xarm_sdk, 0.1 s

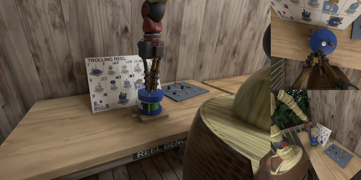R 394 70 171, 0 1 -100, -5 -100 -1, 16. Camera 9 408 361, 77 -52 -38, -56 -83 -1
arm.set_servo_cartesian([394.2, 70.3, 171.2, -179.6, 0.1, -2.9])
arm.set_gripper_position(101)

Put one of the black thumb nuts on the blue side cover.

arm.set_servo_cartesian([394.1, 70.4, 168.5, -179.6, 0.1, -2.9])
arm.set_gripper_position(53)
